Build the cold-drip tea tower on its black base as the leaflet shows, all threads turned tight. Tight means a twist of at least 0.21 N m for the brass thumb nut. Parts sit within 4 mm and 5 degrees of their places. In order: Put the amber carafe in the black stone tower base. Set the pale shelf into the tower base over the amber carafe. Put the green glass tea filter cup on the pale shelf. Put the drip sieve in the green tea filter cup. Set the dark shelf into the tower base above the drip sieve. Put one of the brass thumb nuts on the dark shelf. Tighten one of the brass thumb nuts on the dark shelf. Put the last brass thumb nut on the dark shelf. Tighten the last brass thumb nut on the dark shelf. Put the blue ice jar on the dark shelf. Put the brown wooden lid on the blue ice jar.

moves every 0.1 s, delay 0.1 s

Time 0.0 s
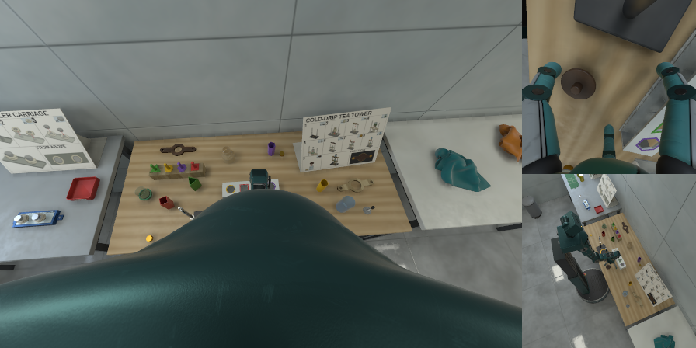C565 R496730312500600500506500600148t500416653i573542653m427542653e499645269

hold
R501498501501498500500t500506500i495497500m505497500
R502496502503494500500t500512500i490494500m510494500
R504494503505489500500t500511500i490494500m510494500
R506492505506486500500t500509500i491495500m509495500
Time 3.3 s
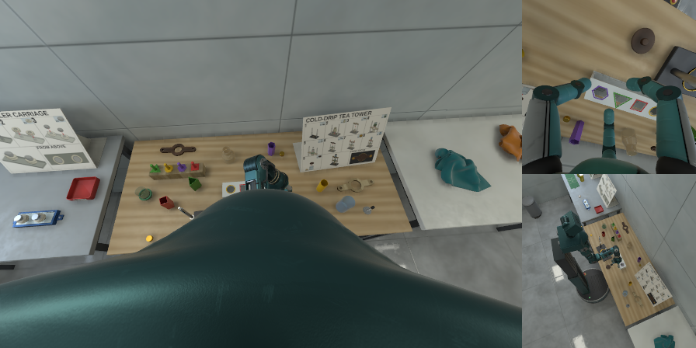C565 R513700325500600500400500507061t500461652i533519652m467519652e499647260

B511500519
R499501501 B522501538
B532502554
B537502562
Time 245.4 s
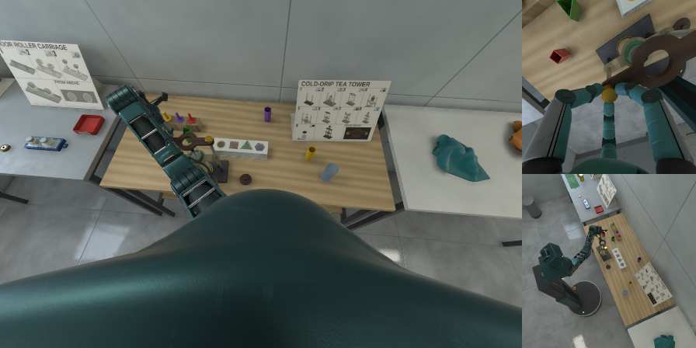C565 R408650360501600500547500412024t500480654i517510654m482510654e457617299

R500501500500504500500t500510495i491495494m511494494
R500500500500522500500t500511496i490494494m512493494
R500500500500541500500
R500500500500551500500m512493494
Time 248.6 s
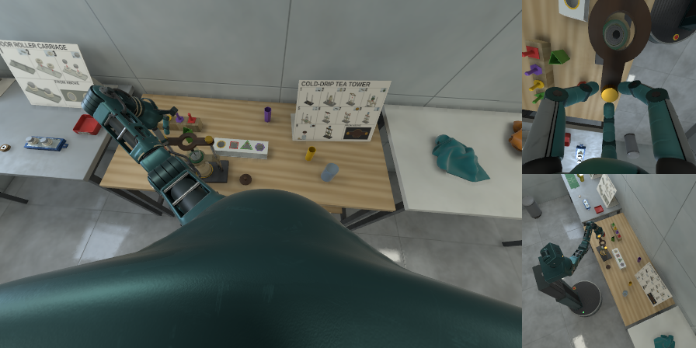C565 R408650360500600500462500407033t500474652i521512653m479512653e448608299

Rt500504500i495497500m505497500
Rt500504501i495497500m505497500
R500500500t500504500i499500499m500500499
Rt500505500m500500499
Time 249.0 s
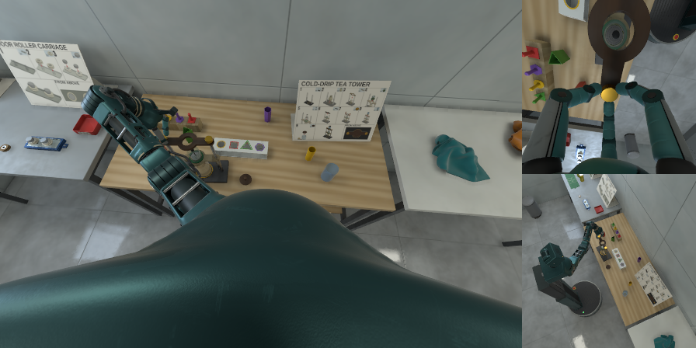C565 R408650360500600500462500408025t500479653i518511654m483510654e448608299

Rt500501500i497498499m503498499
Rt500509496i485492494m514492494
Rt500518490i473485484m527485484
Rt500527484i464480473m535480473
R500500500500507500500
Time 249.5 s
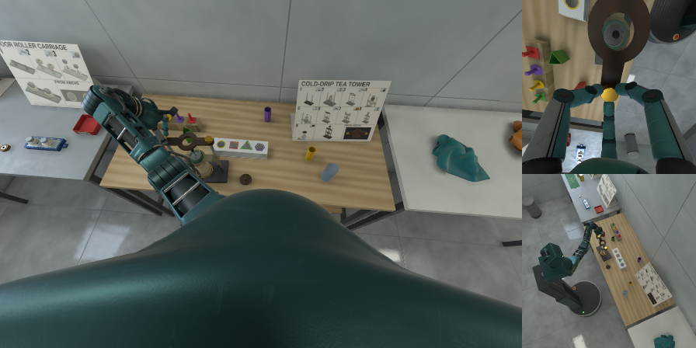C565 R408650360500600500462500408021t500481652i517510653m484510653e448608299

R500500500500516500500t500525485m534481474
R500500500500521500500
R500499500500523500500i466481474
R500499500500524500500
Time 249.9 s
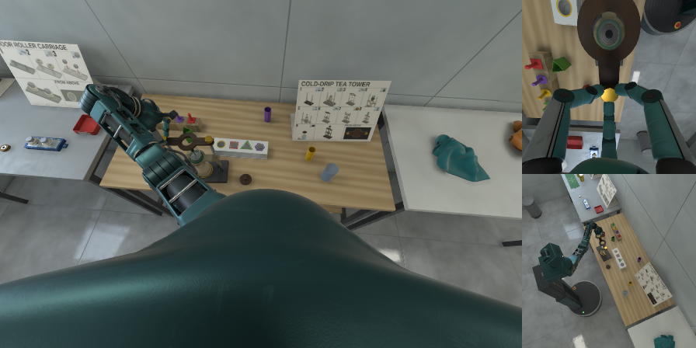C565 R408650360500600500446500416020t500482652i516509653m484509652e446604301

R500500500500523500500
R500499500500523500500
R500499500500523500500
R500500500500517500500
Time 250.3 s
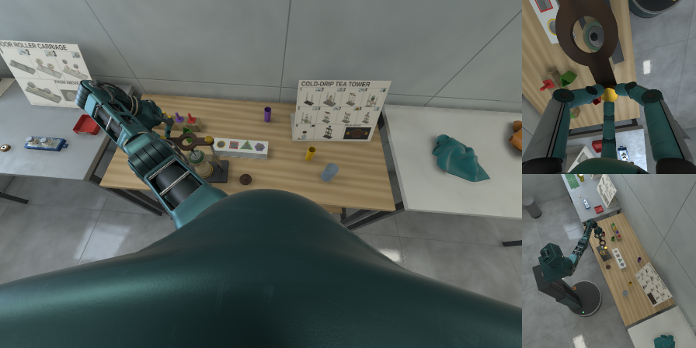C565 R408650360500600500422500438020t500482652i517510653m484509652e442595304

hold
R500499499500503500500
hold
Rt500520489i468483479m530484479
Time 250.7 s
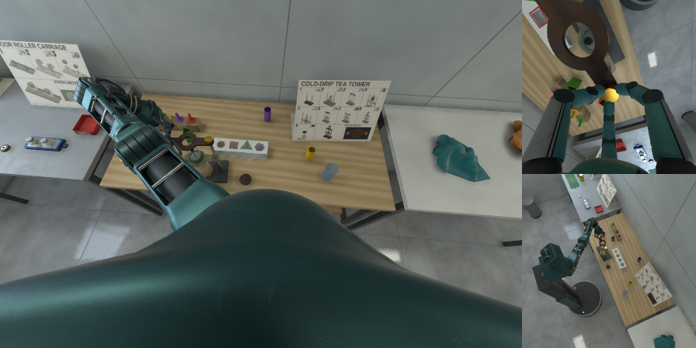C565 R408650360500600500414500450020t500484651i518510653m484509652e441588306

Rt500508496i485492493m514493493
Rt500499500i499500500m500500501
Rt500499500i501500500m499500500
Rt500498500i501501500m499500500
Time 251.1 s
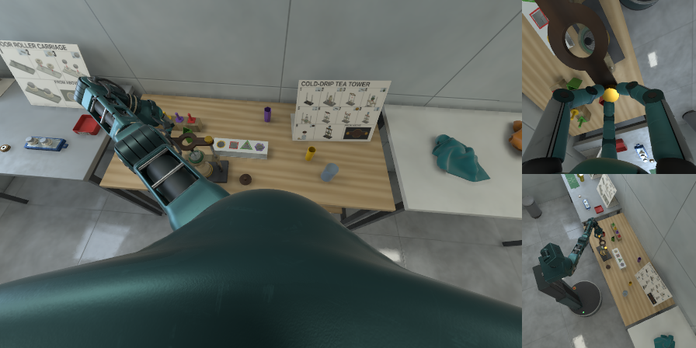C565 R408650360500600500413500450024t500482651i519511654m482510654e441588306

R499501499t500499500m499501499
Rt500497499i504502499m497502499
Rt500489500i507504499m491505499
Rt500488500m493504499
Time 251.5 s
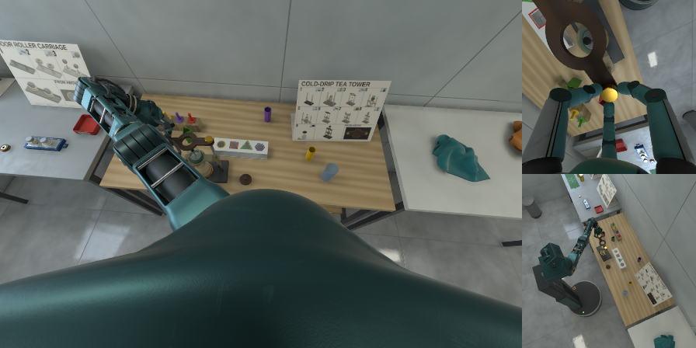C565 R408650360500600500413500450030t500478651i522512653m480512653e441588306

Rt500493501i504502500m495503500
Rt500499501
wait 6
R499500500
hold
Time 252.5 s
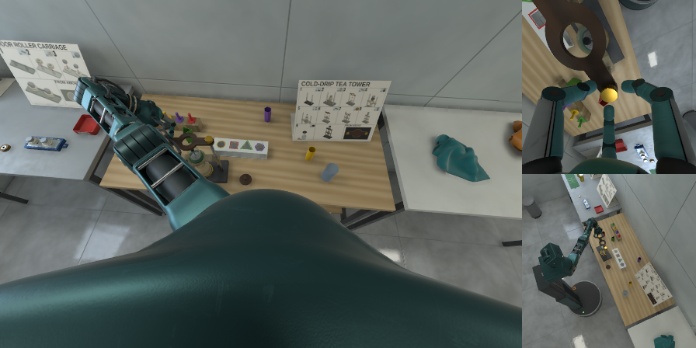C565 R408650360500600500413500450044t500470653i526515653m474515652e441588306

R500500500
hold
hold
R500500500500499500500t500501500i499499500m501499500
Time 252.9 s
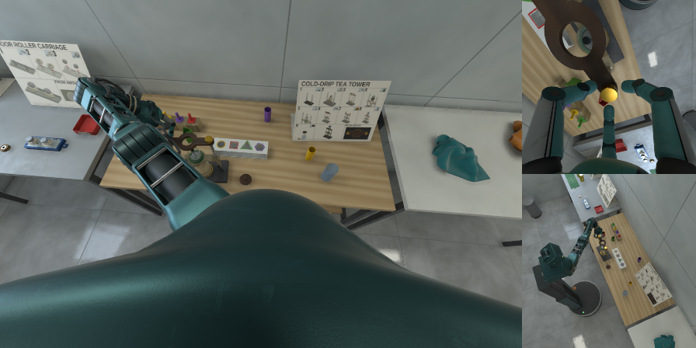C565 R408650360500600500413500450044t500470653i526515653m474515652e441587306

hold
R500500500500498500500
R500500500500498500500
R500500499500498500500
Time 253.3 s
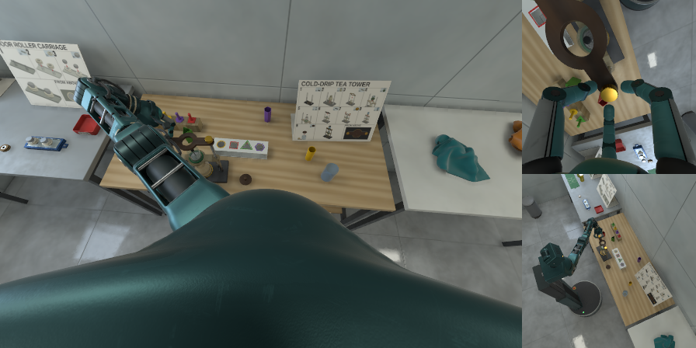C565 R408650360500600500414500448042t500470652i525515653m475515652e441588306

R500500500500495500500
R500500500500484500500
R500500500500471500500
R500500500500463500500
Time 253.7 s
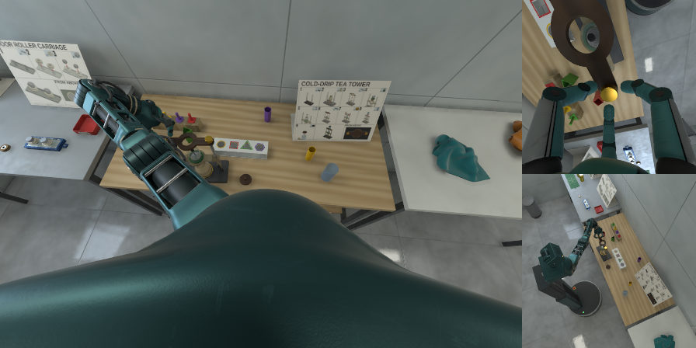C565 R408650360500600500424500435042t500471652i525515653m475515652e442593304

R501500500500460500500
R501500500501470500500
R501500500
R500500500500497500500
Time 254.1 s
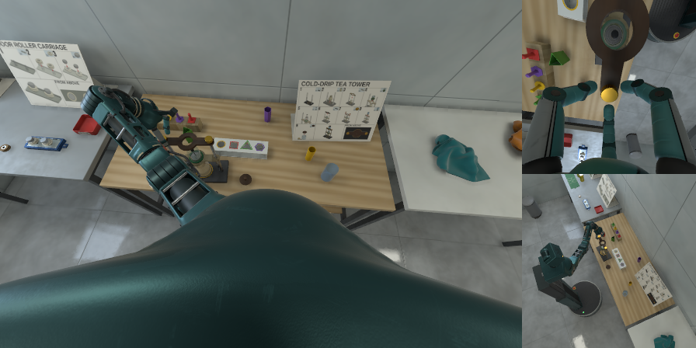C565 R408650360500600500462501408042t500471652i525515653m475515652e447608299

Rt500501500i498499500
Rt500505500i495497500m504498500
hold
Rt500505500i495497500m504498500
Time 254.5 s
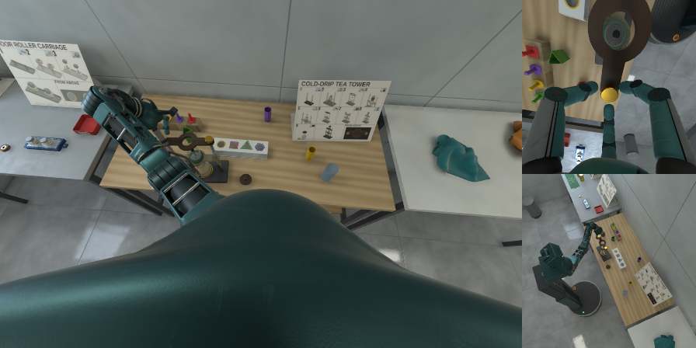C565 R408650360500600500462500407036t500473652i522513653m476514652e448608299

Rt500505500i495497500m504498500
Rt500505500i495497500m504498500
Rt500505500i495497499m504498500
Rt500505500i499500499m504498500
